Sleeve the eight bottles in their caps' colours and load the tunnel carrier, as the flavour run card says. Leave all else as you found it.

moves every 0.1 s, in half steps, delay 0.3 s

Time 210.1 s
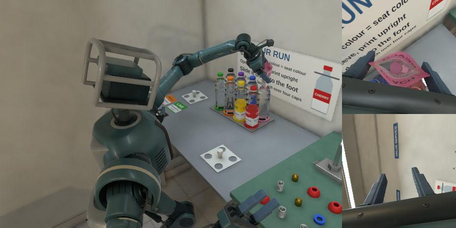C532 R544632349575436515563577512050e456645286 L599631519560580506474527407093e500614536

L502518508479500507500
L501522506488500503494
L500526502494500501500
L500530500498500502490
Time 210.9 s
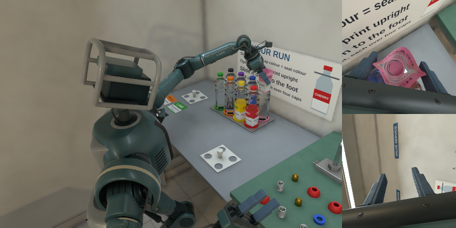C532 R544632349575436515563577512050e456645286 L600640522553584485473500404081e501619536

L496540501507500525500
L496538501508500527497
L496534501507500523500
L496532501506500519500
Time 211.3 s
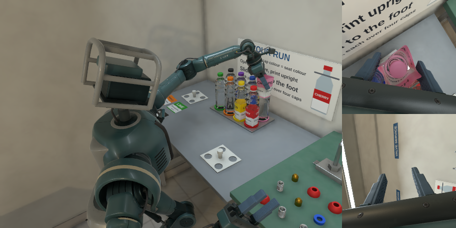C532 R544632349575436515563577512050e456645286 L600649522541590488473500404071e506619532

L498526502505500513500
L500516500504500507523
L500508500501500504500
L498502500
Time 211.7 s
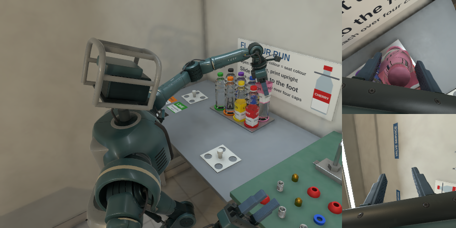C532 R544632349575436515563577512050e456645286 L599656523526596492473500404068e512619525

hold
hold
hold
hold
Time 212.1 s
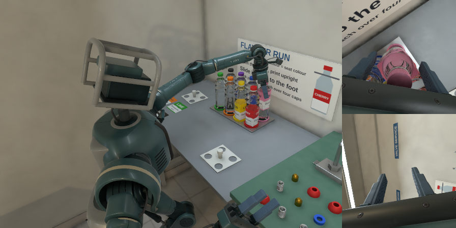C532 R544632349575436515563577512050e456645286 L599658522523597493473500404091e513620524

hold
hold
hold
L500500502
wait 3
L500490500
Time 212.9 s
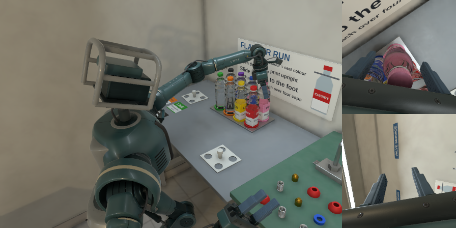C532 R544632349575436515563577512050e456645286 L599658523523597493473500404091e513620524

L500478500
L500458500
L500442498
L492430493
L483426489500498500520
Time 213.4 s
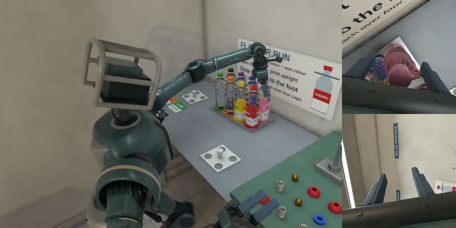C532 R544632349575436515563577512050e456645286 L599653523523597493473500404091e513617523

L468432482502494500500
L451442474502492500500
L433456463500492500500
L419470454498490500500e446488555
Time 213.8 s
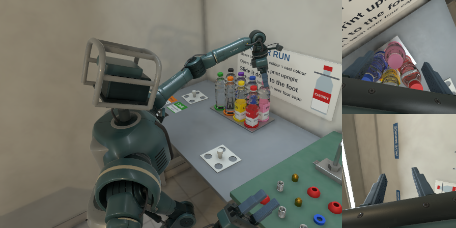C532 R544632349575436515563577512050e456645286 L595637520524597494475500403105e512610522

L414488453500488500500e446498553
L416506451500488500500e449512548
L423532457498488500500e456520542
L433554463498488502500
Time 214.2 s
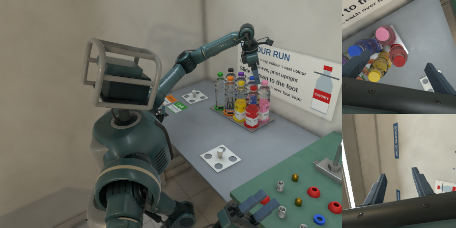C532 R544632349575436515563577512050e456645286 L579630511525597496482501402110e500609533

L449578472498488502500
L465592479498490500500
L479590488500490500500
L489578494500492500500
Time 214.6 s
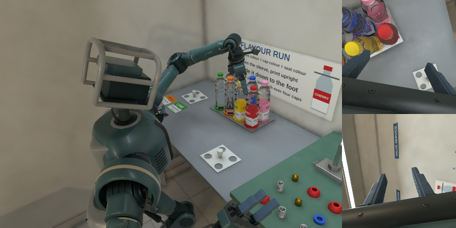C532 R544632349575436515563577512050e456645286 L564641503525597498491501400110e492614541

L493558497500494500500
L498536498
L500516498498498500500
L500506500
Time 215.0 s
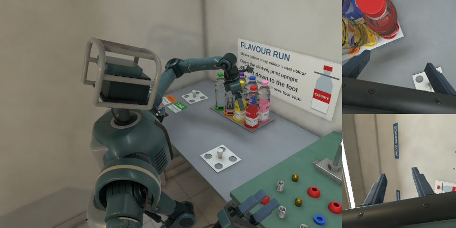C532 R544632349575436515563577512050e456645286 L561658501526597500498501400110e488621545

hold
hold
B499500501
B496500508
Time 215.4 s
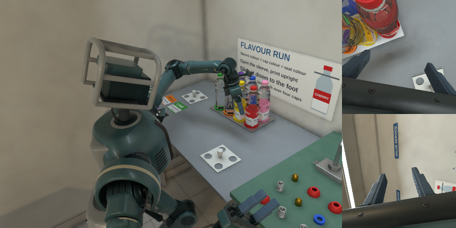C532 R544632349575436515563577512050e456645286 L561660501526597500499500400110e488621545

B489500520
B481499535
B474498548
B468498558
B464498565
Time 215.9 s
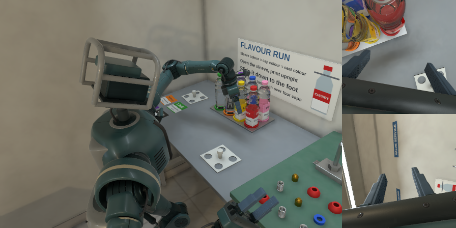C532 R544632354575436518562577515050e460645287 L555660506525597501503500400110e476621547

B462497570
B461497572
B462497571
B464497566
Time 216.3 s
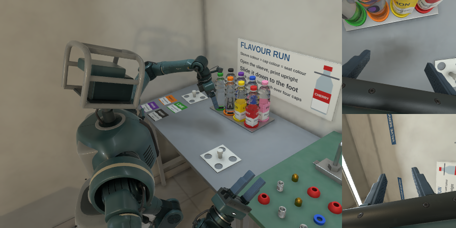C532 R540632373570436531559577526050e470645292 L522660524525597505521500402110e436621551

B469498558
B475498547
B481499535
B489500520
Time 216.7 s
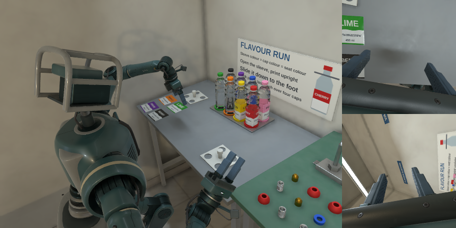C532 R531632393562436545552577538050e479645299 L482660537524597510541500409110e394621546

hold
hold
hold
hold
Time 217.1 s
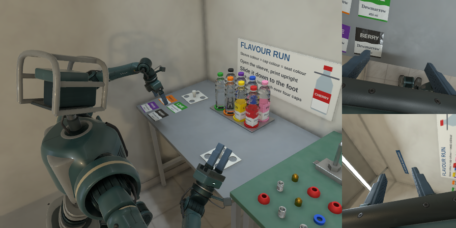C532 R526632401558436550548577542050e482645302 L465660540523597513549500413110e380621542

hold
hold
L495508507
L490518519
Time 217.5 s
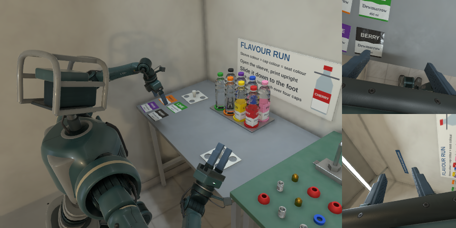C532 R526632401558436551548577542050e482645302 L465660540522597512549500413110e380621542

L484532532
L479546543
L471558555
L466564562
L468560558
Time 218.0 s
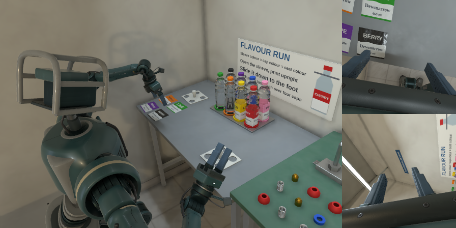C532 R526632401558436551548577542050e482645302 L462665545522597513549500413110e376625542

L474550549
L481534535
L489522523
L494512511
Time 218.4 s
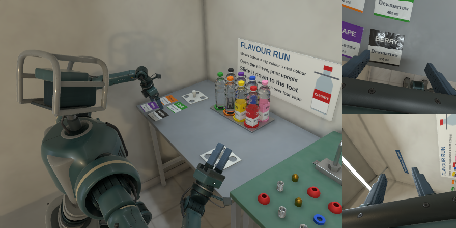C532 R526632401558436551548577542050e482645302 L455678558522597513549500413110e369629542

hold
hold
hold
hold
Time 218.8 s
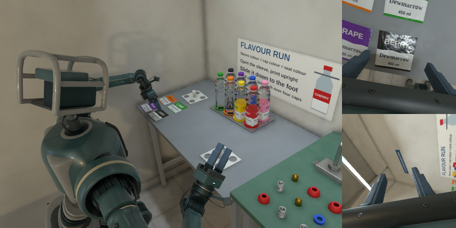C532 R526632401558436551548577542050e482645302 L453682562522597513549500413110e367630541

hold
L502498500
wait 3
R494510511498498502500 L502508502497500503500
R489524523495498505481 L503518503494500510500
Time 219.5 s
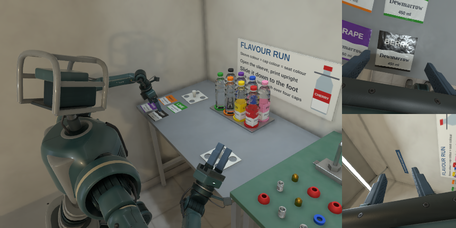C532 R526632401558436551548577542050e482645302 L453682562522597513549500413110e368630542

R480544541490496508500 L503532505489498517500
R473556557488492509500 L504540507486496521500
R466562571486490511500 L504542507487496523500
R463562575485492514500 L503540505488498519500e549496502
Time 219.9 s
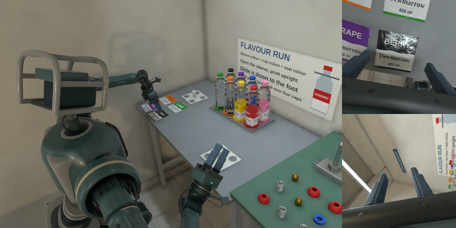C532 R524637406559440554545580540038e482651304 L454686563516598508549499413110e372630542

R460560578485492514500 L501534504492498512500e533498501
R460556580485490514500 L501524504497500505500
R458552583484490512500 L500522502498500502500
R457548585482490512500e503562561 L500518500
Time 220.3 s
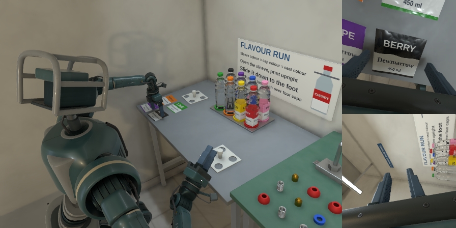C532 R516651422561452564534588533031e482669312 L454694564502600499551498414110e382630543

R457546587483490514500e505558569 L500514500
R457542585485490514500e503554573 L498508500
R457540587485490514500e500550576 L498508500
R457540587485492514500e501542580 L500508500498500500482
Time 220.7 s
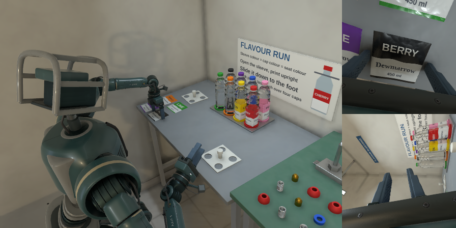C532 R506662441560467573523594524031e482684326 L454698564501600499551499414110e384631543

R455538587485492514500
R457540587483490514500
R457542587483490514500
R458542583484492512500
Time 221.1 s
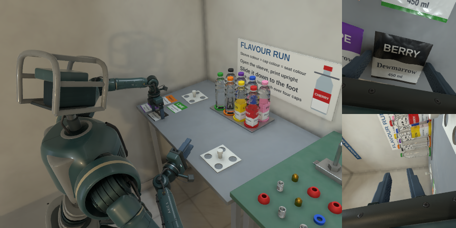C532 R496670460557481580512598514031e482694344 L454698565500600500552500414096e384631543

R462546572486492511500 L506506489
R473552555490494508500e492510547 L512506481498500498500
R485552534493496506500 L521506467498498498500
R494550518 L529506455
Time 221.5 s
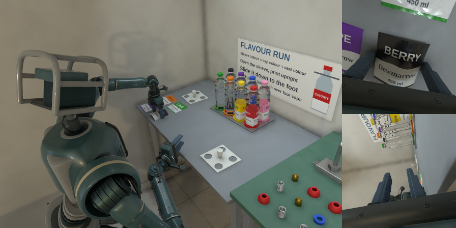C532 R488678476553495584504600504031e480698358 L454698565500600500552500414092e384631543

R499540506 L537506445498496498500
R501526504 L542506440498492498500
R502512502 L543506435496488501500
L541506436498486498500
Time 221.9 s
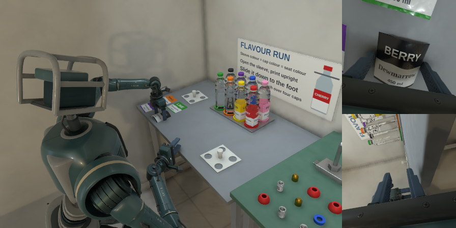C532 R485690483552500586500600500031e477701364 L460698556501600500554500416093e387631543

L541506436498484498500
L541506436498484498500
L541506436498482498500
L541506436498482498500e545498490
